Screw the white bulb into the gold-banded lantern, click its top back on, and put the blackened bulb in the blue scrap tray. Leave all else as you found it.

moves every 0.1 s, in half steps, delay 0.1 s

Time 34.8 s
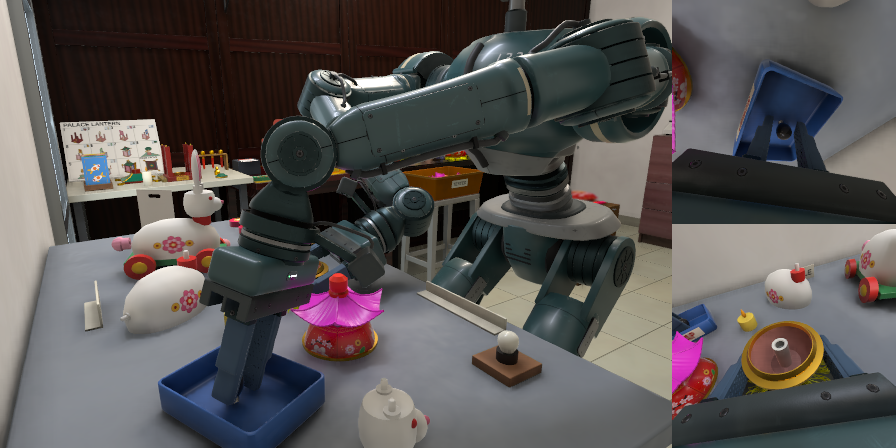C515 R483565397416540463459500591084e495499467 L476563336471594482463472411029e563497363

L514452500509476503500e514462491
L531458502516454504500e527460484
L547470503521436504500
L557486507526424505500
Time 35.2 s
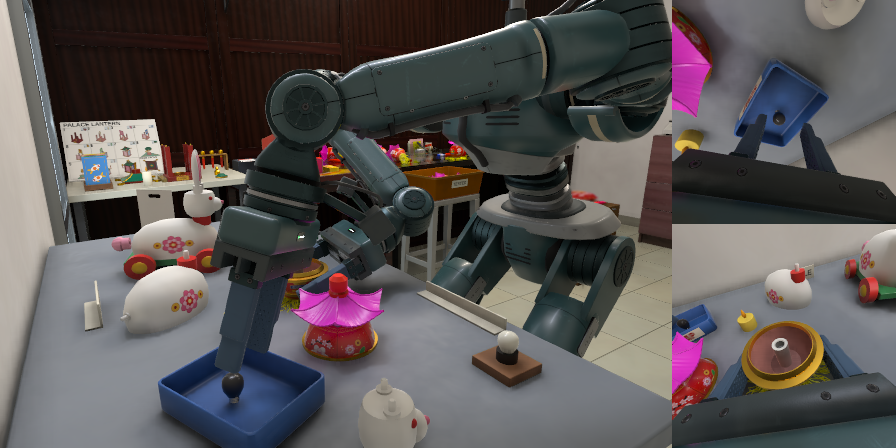C515 R483565397416540463459500591084e495499467 L479554336473595482482477404046e567490361

L561494509526418505500
L565498510524416504500
L565498510524416504500
L564500511523416502500
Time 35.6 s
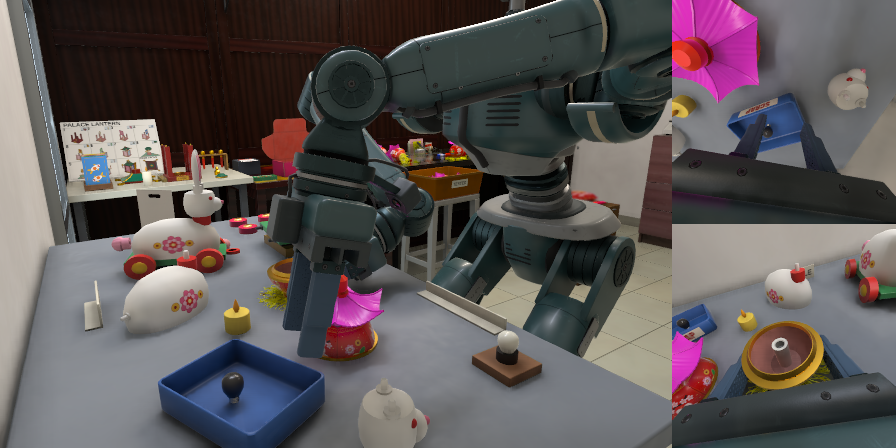C515 R483565397416540463459500591084e495499467 L493552338479597486540496409046e577485355

L563498513521414501500
L564498514520414500500
L564498514517414500500e546484489
L564500514517414500500e545484490
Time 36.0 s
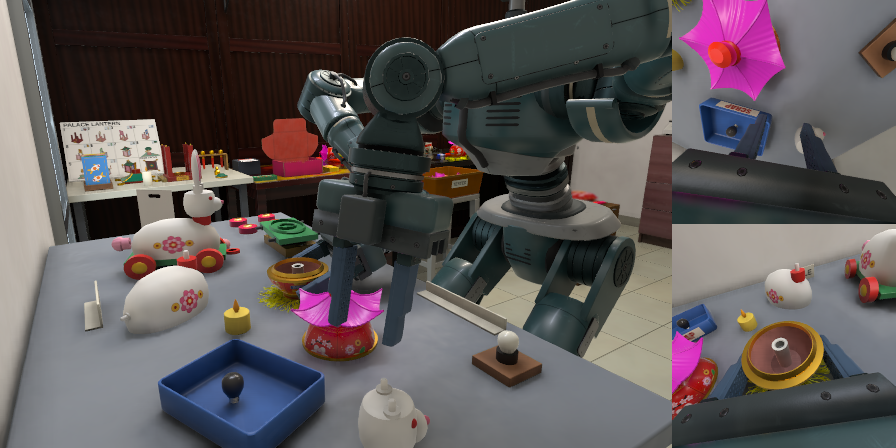C515 R483565397416540463459500591084e495499467 L507551341485598490587509452046e588483351

L561500514516414498500
L561500514514414497500
L564500514514412497500
L564500514513414495500
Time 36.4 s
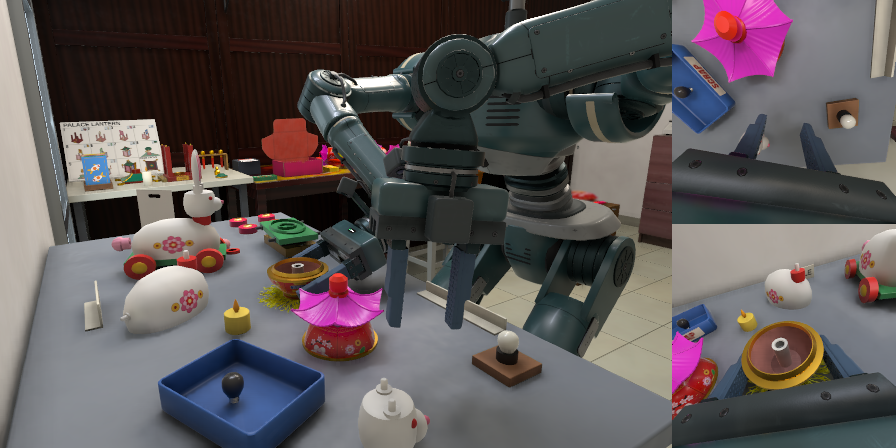C515 R483565397416540463459500591084e495499467 L521551344491599494598510516046e599481349

L563502516511414494500
L560504516508416494500e540494499
L554506513507424493500
L540506510506442494500
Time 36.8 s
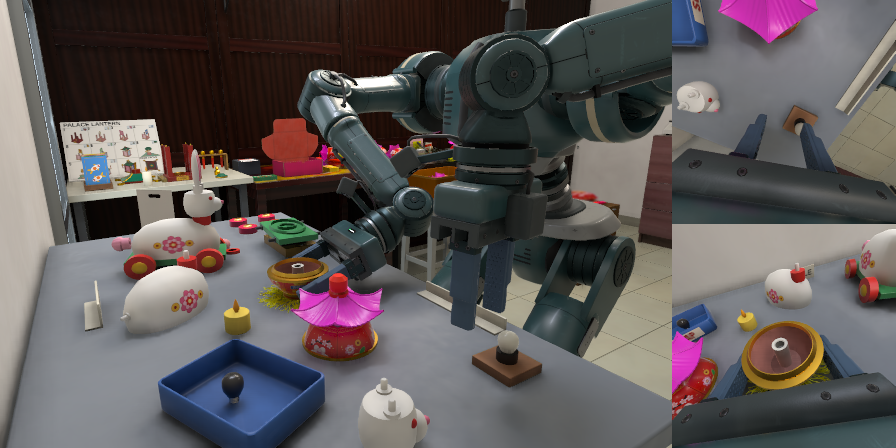C515 R483565397416540463459500591084e495499467 L534552347497600498568504573046e609480348

L526504505504462496500
L511502503501482499500
hold
L500500500
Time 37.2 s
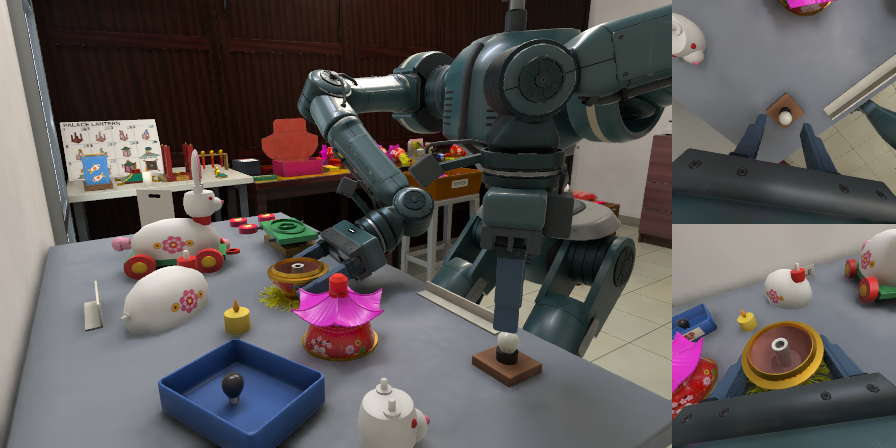C515 R483565397416540463459500591084e495499467 L541553349499600500542500591046e614481348

hold
L500502500
L501508501
L501514501
L501522501
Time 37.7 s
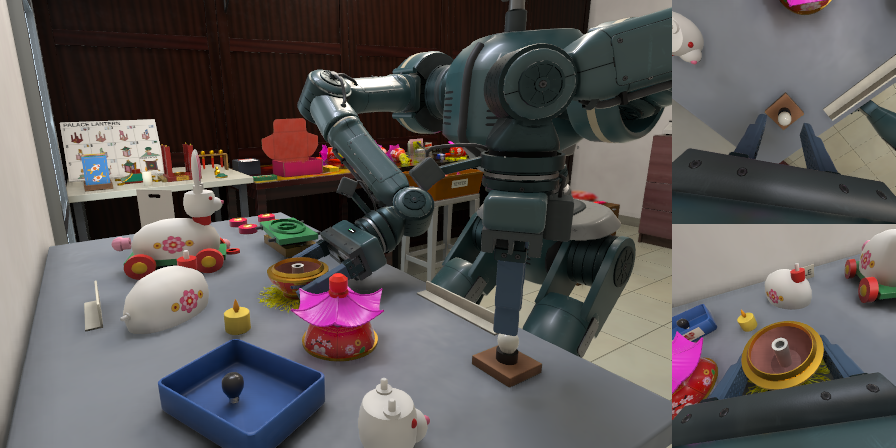C515 R483565397416540463459500591084e495499467 L541554349500600500543500590046e614481348

L500530503
L500528503e496522496
L500522500500500500492
L501518499
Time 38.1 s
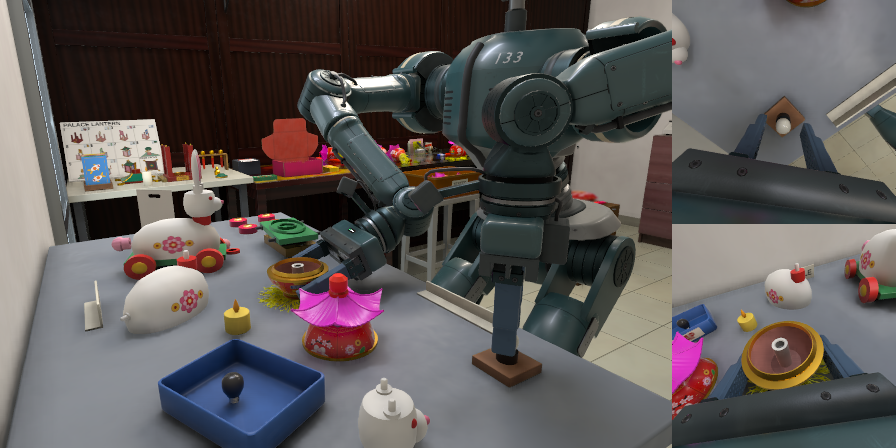C515 R483565397416540463459500591084e495499467 L541560349500600500543500590046e613484347

L500512500
L500504500500500500492
L500500500
L500500500500500500492
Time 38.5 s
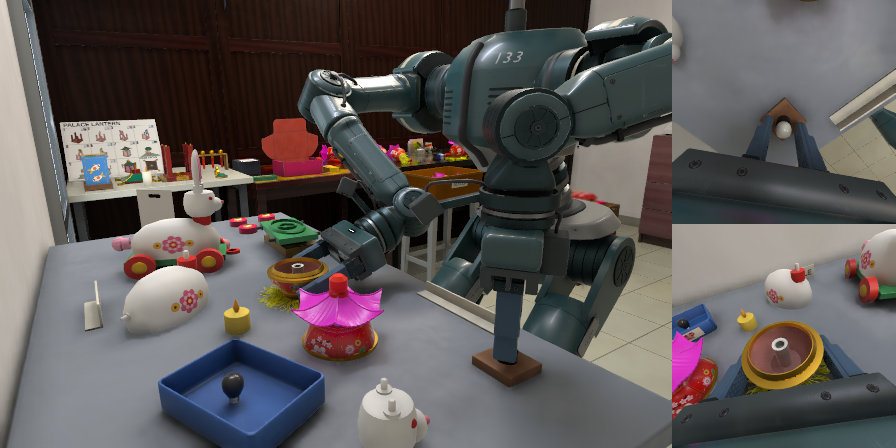C515 R483565397416540463459500591084e495499467 L541562349500600500543500590030e613485347

hold
L500500500500500500492
hold
L500500500500500500492
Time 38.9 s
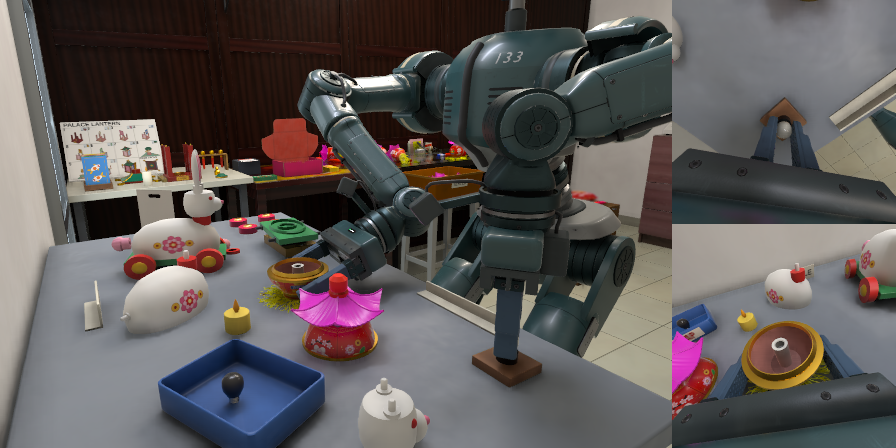C515 R483565397416540463459500591084e495499467 L541562349500600500543500590019e613485347

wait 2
L499492501
L496482504
L483468515500504500500
L467460532500512500500
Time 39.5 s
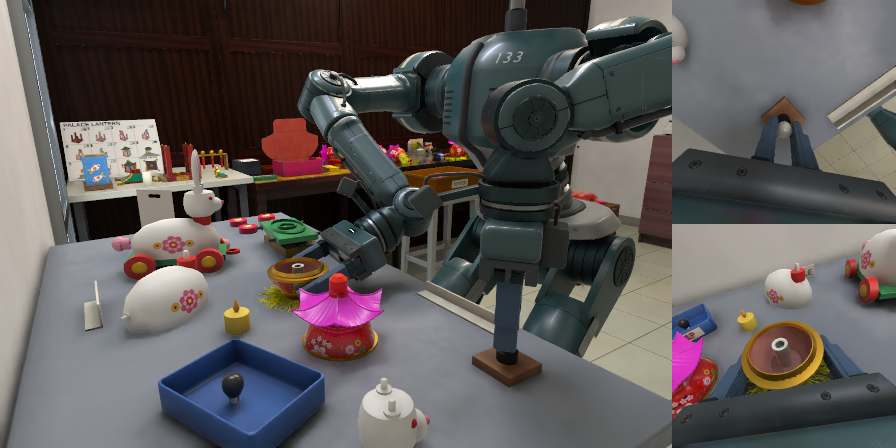C515 R483565397416540463459500591084e495499467 L540559350500600500543500590018e613485347

L446460551500520500500
L427464565500526500500
L418470571501530499500
L414472573500530500500
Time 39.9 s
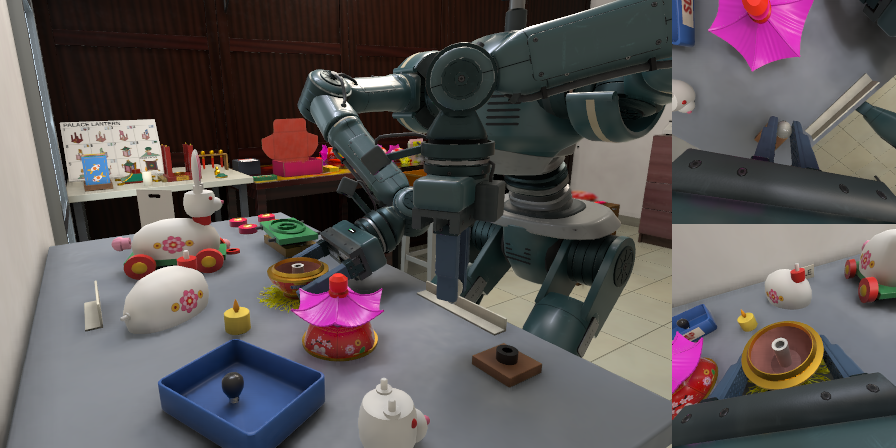C515 R483565397416540463459500591084e495499467 L527551362500600500557500582018e602480349

L411474573500524500500e405478533
L411476573500516500500
L408480573500508503500
L408488573
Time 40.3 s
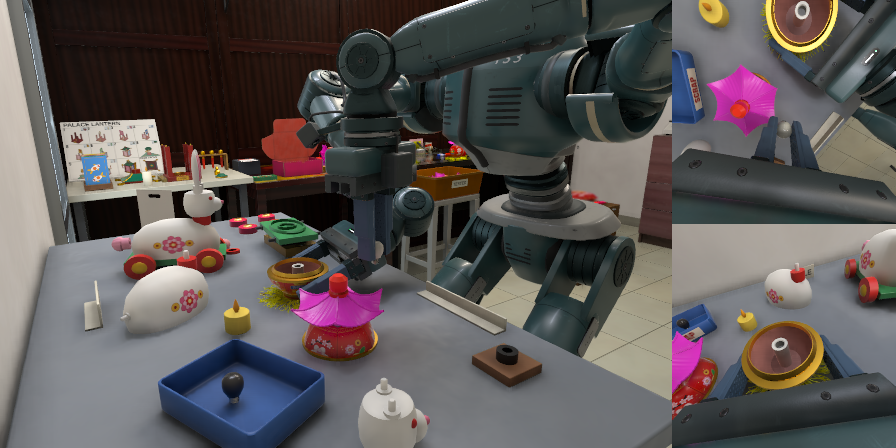C515 R483565397416540463459500591084e495499467 L507545378501600500570500572018e580476356

L411500570500494500500
L417512567500488500500
L435524554499486501500
L453532538500488503500
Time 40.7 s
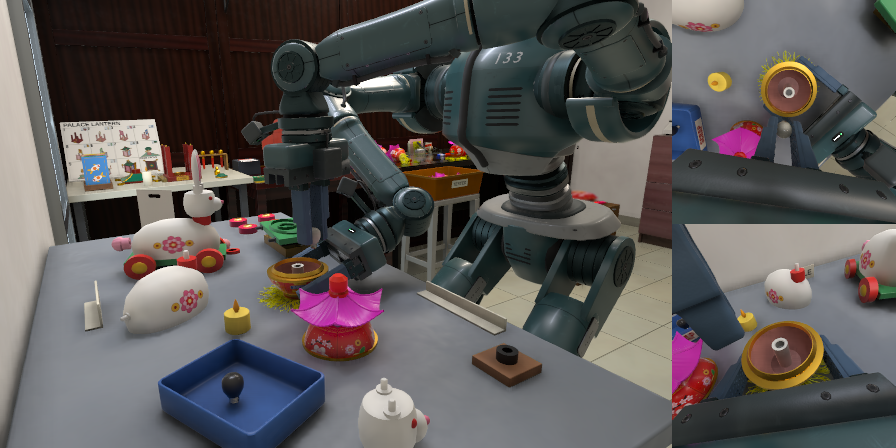C515 R483565397416540463459500591084e495499467 L489546394501600500566499575018e560478369

L474528519500492503500
L490518507
L499508501
L500504500
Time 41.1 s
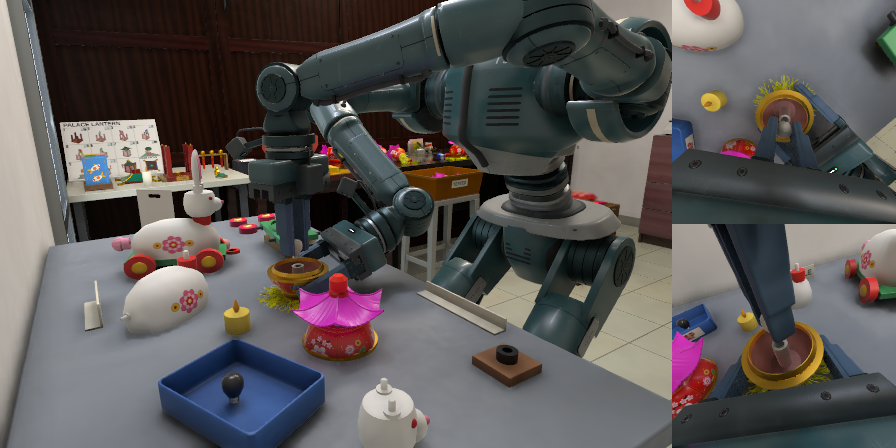C515 R483565397416540463459500591084e495499467 L484551398500600500562500578018e554482375

hold
hold
L501504499
L503510500
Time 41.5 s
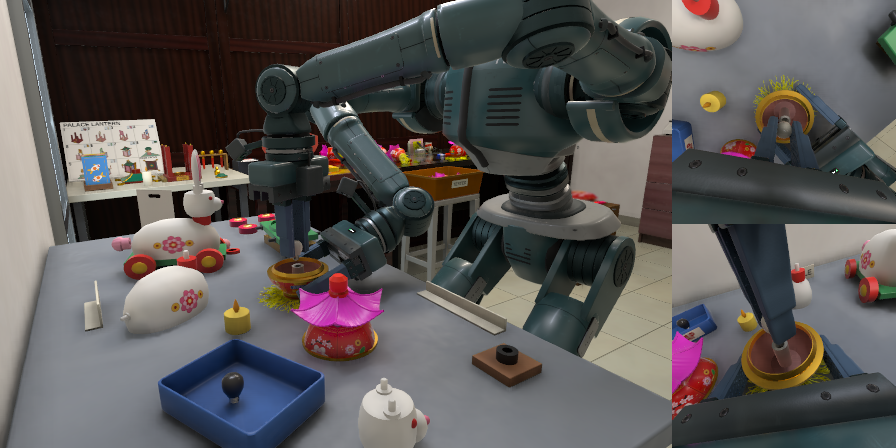C515 R483565397416540463459500591084e495499467 L484551398500600500562500578018e554482375

L501516501
L500518500
L500516500
L500512500500506500500
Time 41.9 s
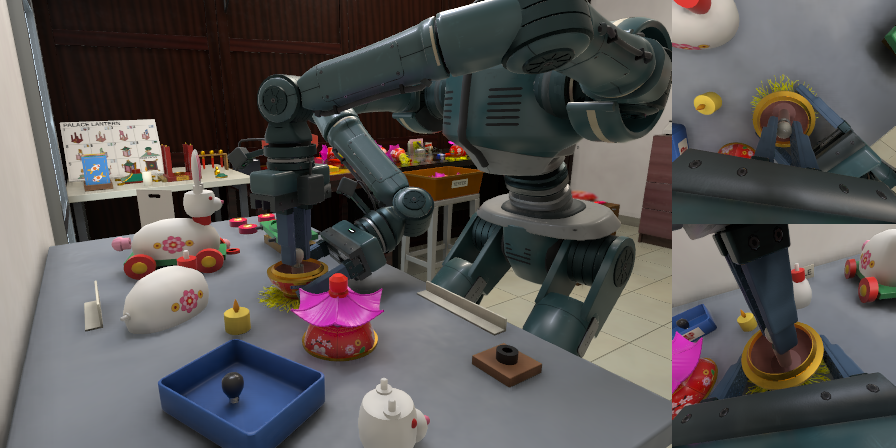C515 R483565397416540463459500591084e495499467 L484555398500600500562500578018e553483374

L499508499500546500500
L499508499500588500500
L499508499500604500500
L499508499500610500500
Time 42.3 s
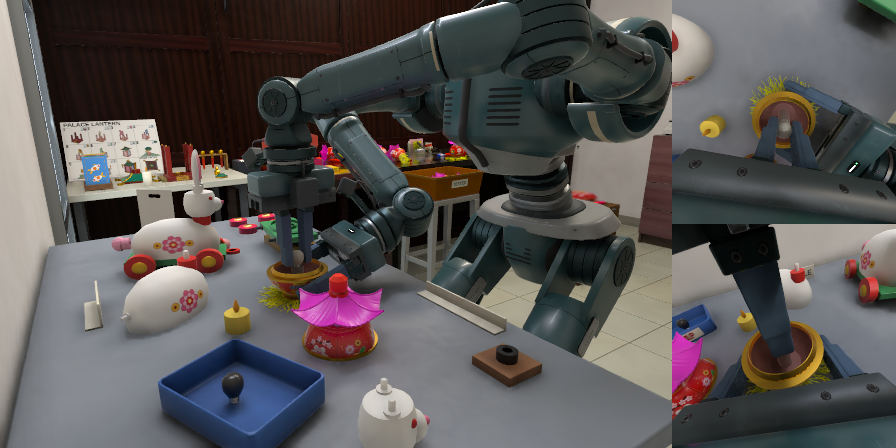C515 R483565397416540463459500591084e495499467 L484555398500600500589500545018e553485374

L499508499501610501500
L499508499501608501500
L497508497501608501500e501506499
L496508499501610501500
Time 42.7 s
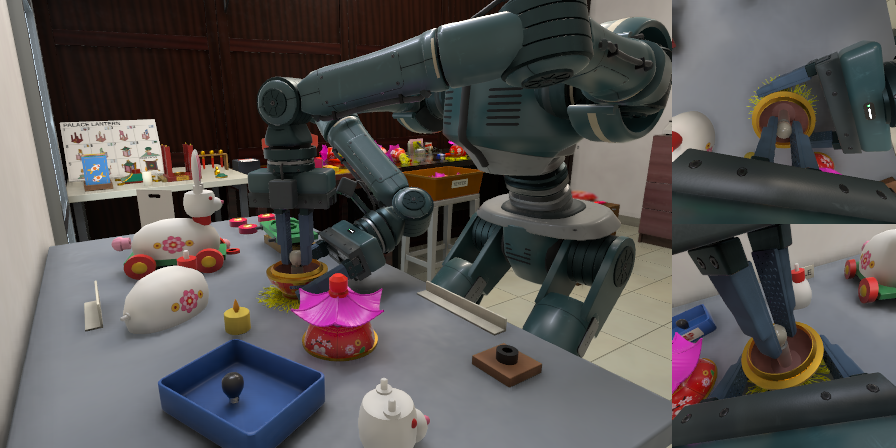C515 R483565397416540463459500591084e495499467 L484555398500600500594500466018e554487373

L496508499500612503500
L496508499500610503500
L497508500501610501500
L497508500501610501500
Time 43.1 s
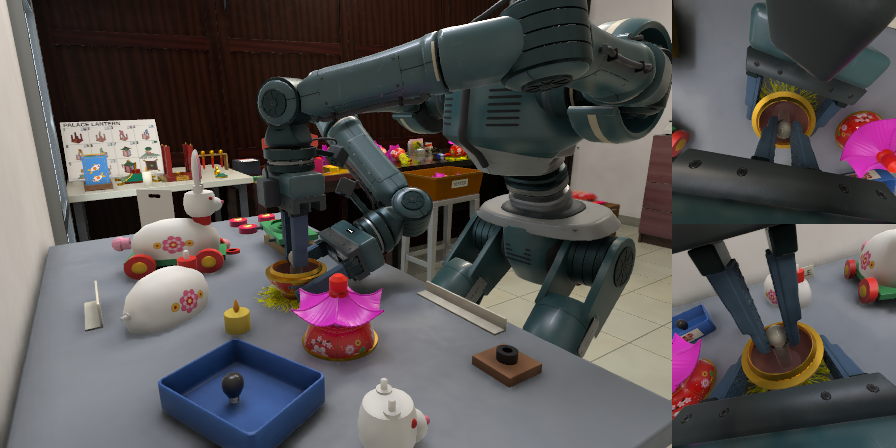C515 R483565397416540463460500591084e494499467 L484555398500600500548500412018e554488373

L497508500501610501500
L497506500501610501500
L497506500501610501500
L496506502501610501500
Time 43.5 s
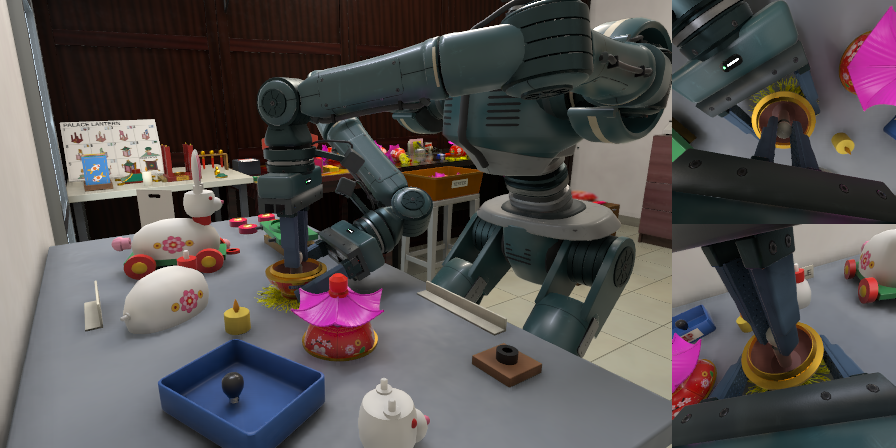C515 R483565397416540463460500591084e494499467 L484555397500600500468500405018e554490373

L497506503501610501500
L497506503501610501500
L499506501501610499500e497502503
L499506501501612499500
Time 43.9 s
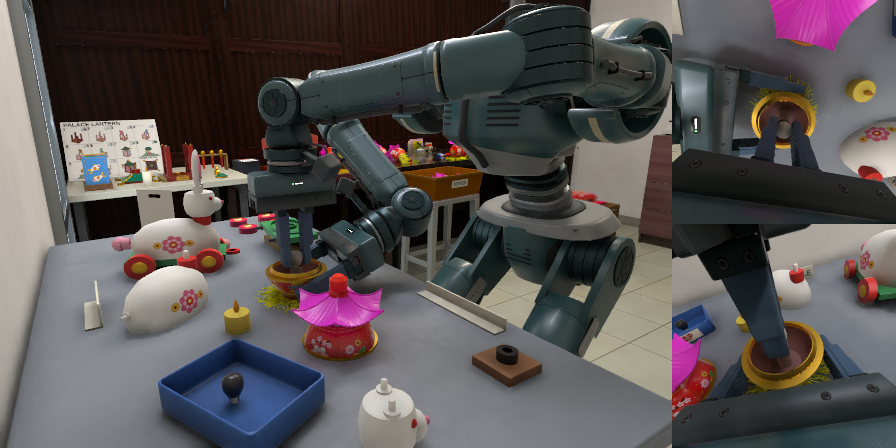C515 R483565397416540463460500592084e494499467 L484555397500600500405500469018e554492372

L499506501501610501500
L499506501501610501500
L500506503500610500500
L500506503500610500500
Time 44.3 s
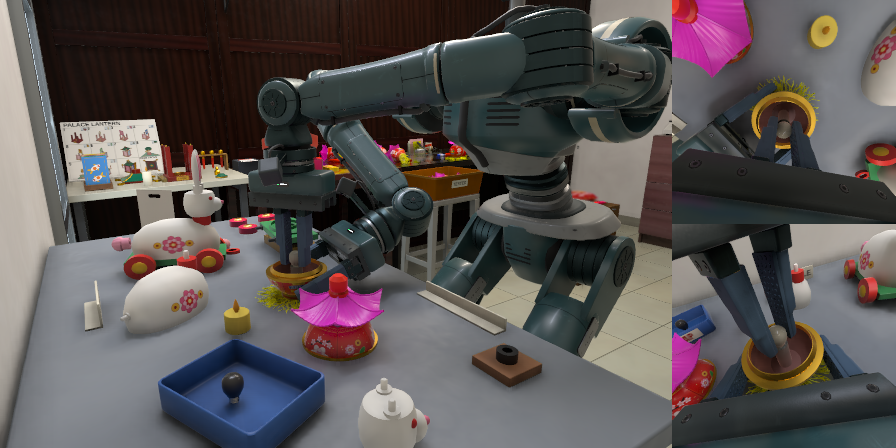C515 R483565397416540463460500592084e494499467 L484555397500600500413500549018e554492372

L500506503501610499500
L499506501501610499500
L499506501500612500500
L500506500500602500500
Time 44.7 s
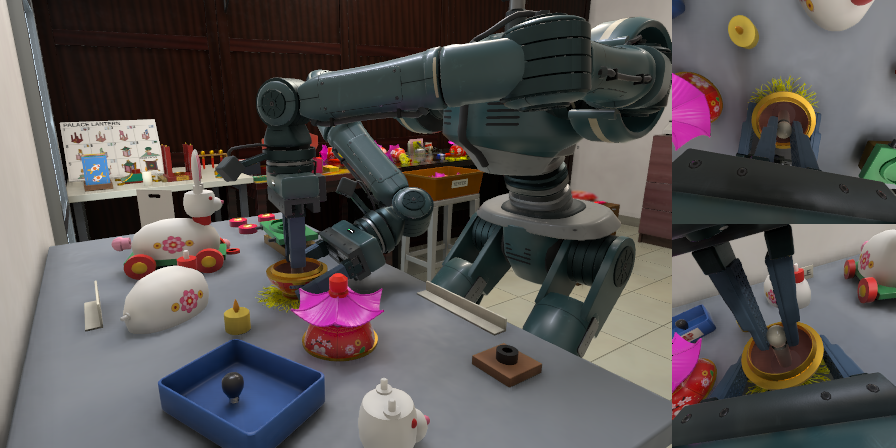C515 R483565397416540463460500591084e494499467 L484555398500600500477500597018e554494372

L500506500500564500500
hold
hold
hold
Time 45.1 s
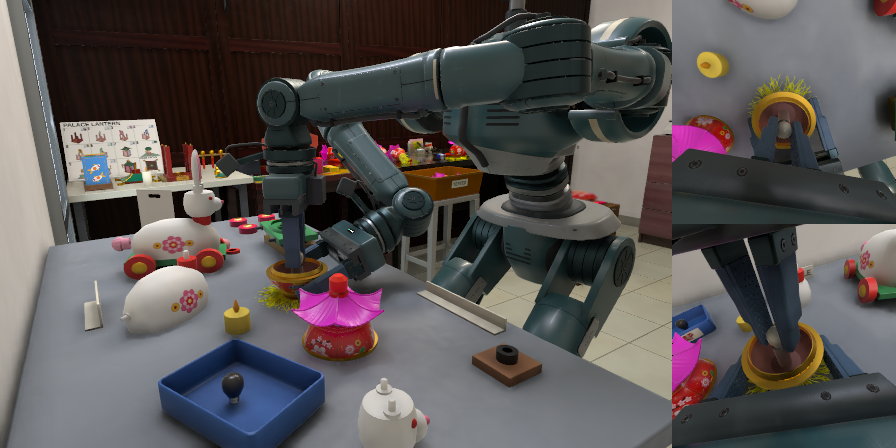C515 R483565397416540463460500591084e495499467 L484555398500600500515500599018e554494372

L500506500500500500513
hold
hold
hold
L500500500500476500500
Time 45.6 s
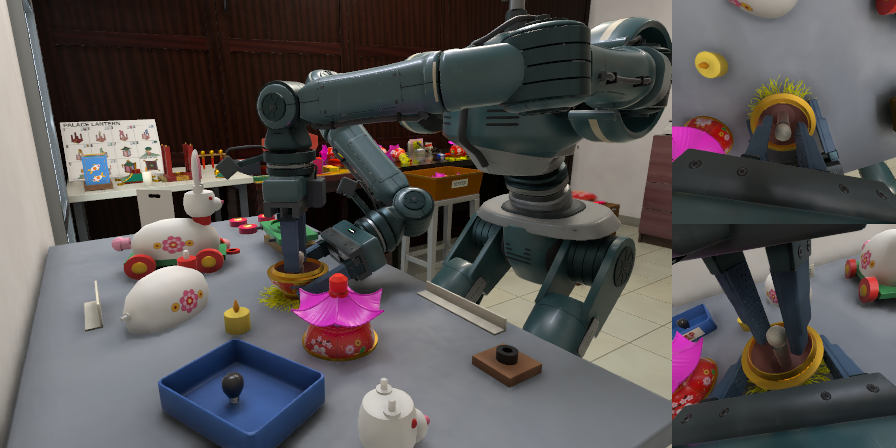C515 R483565397416540463459500591084e495499467 L484556398500600500515500599031e554495372

L500500500500432500500
L499500499500402500500e499492501
L499500499500392500500
L500500500500390500500
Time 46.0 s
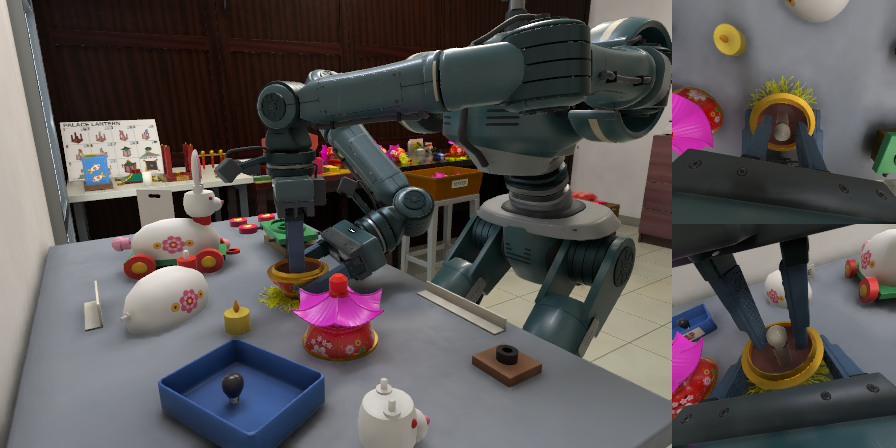C515 R483565397416540463459500591084e495499467 L484556397500600500472500596031e554494372

L500500500500392500500
L500498500500392500500
L500500500500392500500
L500500500499390499500
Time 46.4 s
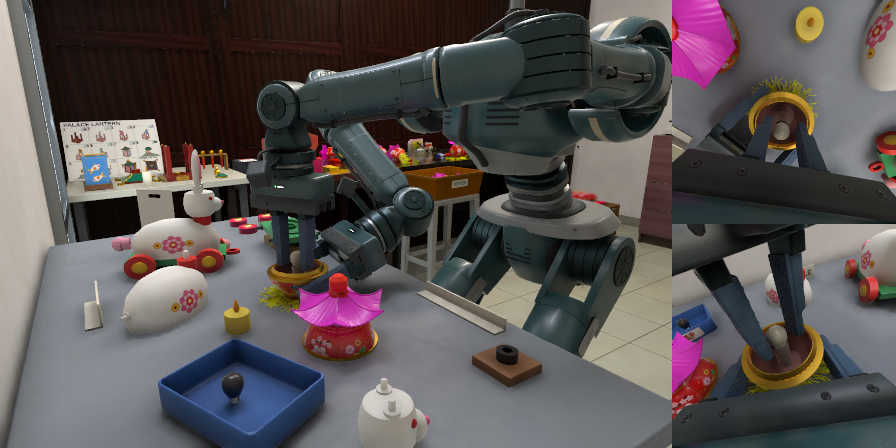C515 R483565397416540463459500591084e495499467 L484556397500600500410500544031e554493372

L500500500499390499500e500488503
L500500500500392500500
L500500500500392500500
L500500500500390500500
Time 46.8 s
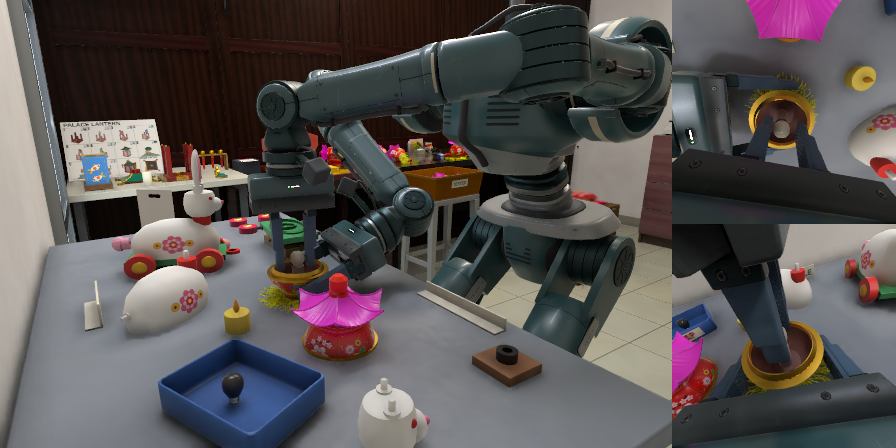C515 R483565397416540463459500591084e495499467 L484556397500600500407500464031e554492373

L499500501500390500500
L500500500500392500500
L500500500499392499500
L500500500499390499500
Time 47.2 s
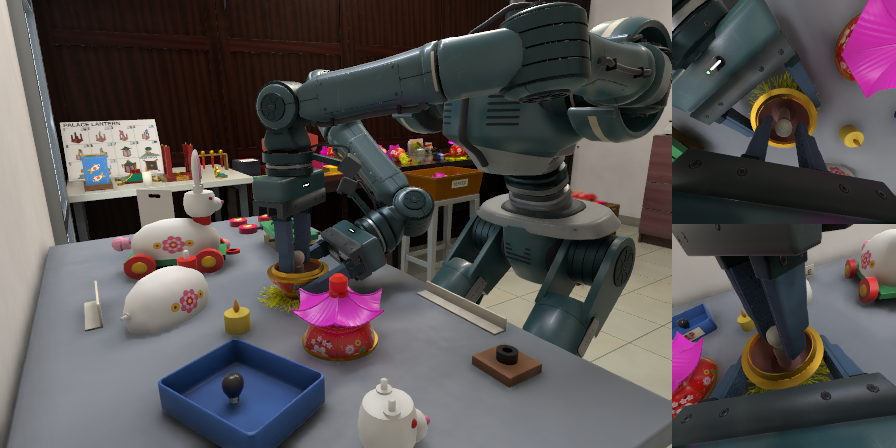C515 R483565397416540463459500591084e495499467 L484556398500600500463500407031e554491373

L500500500499392501500e499490501
L500500500499392501500
L500500500500390500500
L500500500500390500500
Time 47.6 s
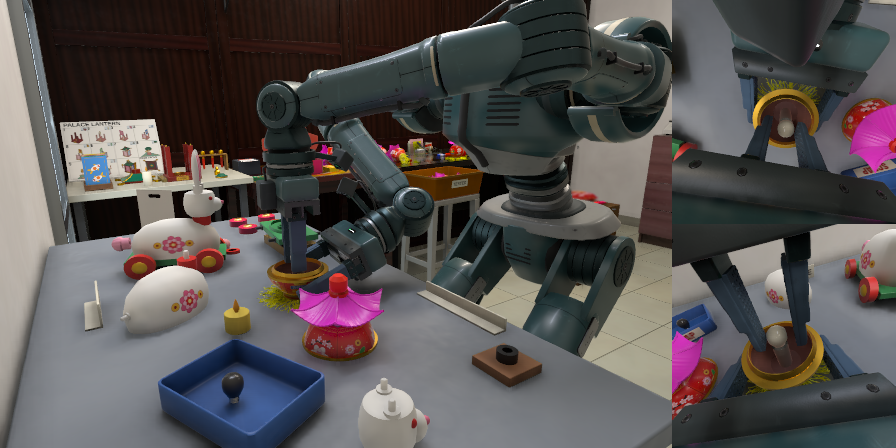C515 R483565397416540463459500591084e495499467 L484556397500600500544500410031e554489373

L500500500500392500500
L500500500500390500500e499486504
L500500500499390499500
L500500500500390500500
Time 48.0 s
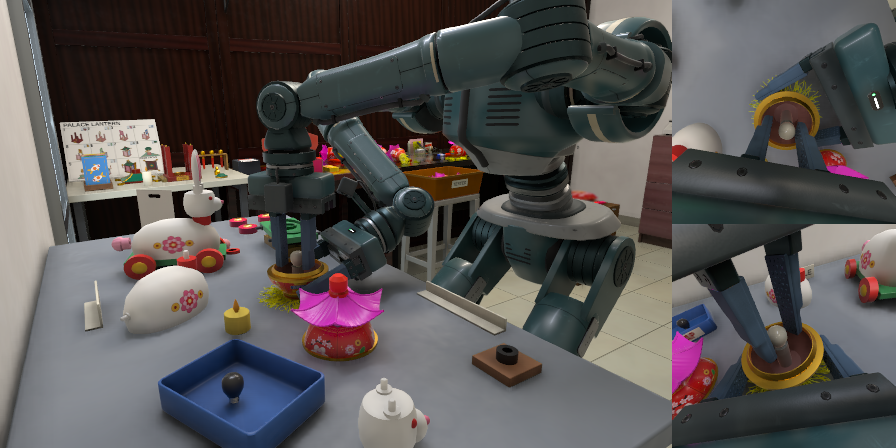C515 R483565397416540463459500591084e495499467 L484556397500600500596500472031e553487374

L501500499500390500500
L501500499500392500500
L500500500500392500500
L500500500500416500500
